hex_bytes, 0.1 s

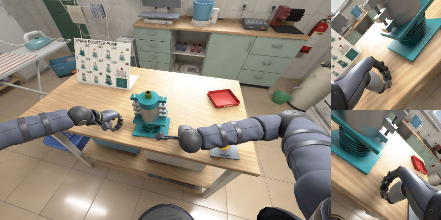R 76 560 306, 0 100 0, 13 0 99, 19, tips 14 29 124, 24 62 125, 6 64 125, -10 42 56, -22 42 51. L -254 560 389, 0 100 0, -46 0 -89, 19, tips 14 -30 124, 24 -63 125, 6 -65 125, -10 -43 56, -22 -42 51. Base. Head -6 48. Camera 586, 0 74 67, 100 0 0

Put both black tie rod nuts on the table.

8017FB824800800800F3E7FD7BA81480681680380282B80E8008008008008008008017FC8237FF8027F3F4F7FB8478158087DE8078007E080B800800800800800800800800800800800
